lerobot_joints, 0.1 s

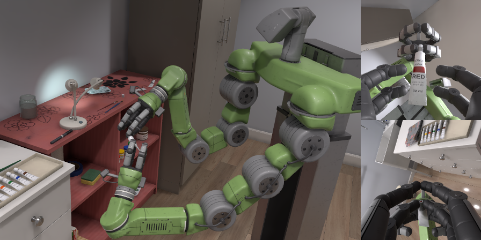R joints -3 0 59 107 145 142 -91, 542 -89 980, 75 37 -54, -20 -65 -73, 0, tips 18 -6 146, 18 7 146, -18 11 147, -18 -9 147. L joints -10 39 -4 58 -93 135 -133, 504 -44 951, -42 -58 70, 23 68 70, 41, tips 18 29 130, 18 -28 130, -18 -28 130, -18 28 130. Torso joints 466. Camera 832 1010 1534, -36 -84 -41, -93 36 9
{"right_j1.pos": -3.4, "right_j2.pos": 0.2, "right_j3.pos": 59.2, "right_j4.pos": 107.0, "right_j5.pos": 144.6, "right_j6.pos": 142.2, "right_j7.pos": -91.2, "right_grip.pos": 0, "right_thumb_x.pos": 18.4, "right_thumb_y.pos": -6.5, "right_thumb_z.pos": 145.9, "right_index_x.pos": 18.4, "right_index_y.pos": 6.8, "right_index_z.pos": 145.7, "right_middle_x.pos": -18.4, "right_middle_y.pos": 10.9, "right_middle_z.pos": 147.0, "right_ring_x.pos": -18.4, "right_ring_y.pos": -9.4, "right_ring_z.pos": 147.2, "left_j1.pos": -10.3, "left_j2.pos": 38.7, "left_j3.pos": -4.4, "left_j4.pos": 57.7, "left_j5.pos": -92.8, "left_j6.pos": 135.3, "left_j7.pos": -133.2, "left_grip.pos": 32, "left_thumb_x.pos": 18.4, "left_thumb_y.pos": 28.7, "left_thumb_z.pos": 130.4, "left_index_x.pos": 18.4, "left_index_y.pos": -28.1, "left_index_z.pos": 130.4, "left_middle_x.pos": -18.4, "left_middle_y.pos": -28.1, "left_middle_z.pos": 130.4, "left_ring_x.pos": -18.4, "left_ring_y.pos": 28.0, "left_ring_z.pos": 130.4, "t1.pos": 465.8}

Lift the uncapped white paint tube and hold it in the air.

{"right_j1.pos": -5.3, "right_j2.pos": -3.6, "right_j3.pos": 62.3, "right_j4.pos": 113.5, "right_j5.pos": 146.9, "right_j6.pos": 144.1, "right_j7.pos": -94.4, "right_grip.pos": 0, "right_thumb_x.pos": 18.4, "right_thumb_y.pos": -4.9, "right_thumb_z.pos": 145.2, "right_index_x.pos": 18.4, "right_index_y.pos": 3.5, "right_index_z.pos": 144.1, "right_middle_x.pos": -18.4, "right_middle_y.pos": 4.7, "right_middle_z.pos": 144.8, "right_ring_x.pos": -18.4, "right_ring_y.pos": -3.3, "right_ring_z.pos": 144.9, "left_j1.pos": -9.4, "left_j2.pos": 35.3, "left_j3.pos": -1.8, "left_j4.pos": 66.7, "left_j5.pos": -96.4, "left_j6.pos": 141.9, "left_j7.pos": -139.5, "left_grip.pos": 32, "left_thumb_x.pos": 18.4, "left_thumb_y.pos": 28.2, "left_thumb_z.pos": 130.4, "left_index_x.pos": 18.4, "left_index_y.pos": -28.2, "left_index_z.pos": 130.3, "left_middle_x.pos": -18.4, "left_middle_y.pos": -28.2, "left_middle_z.pos": 130.3, "left_ring_x.pos": -18.4, "left_ring_y.pos": 28.2, "left_ring_z.pos": 130.3, "t1.pos": 465.9}
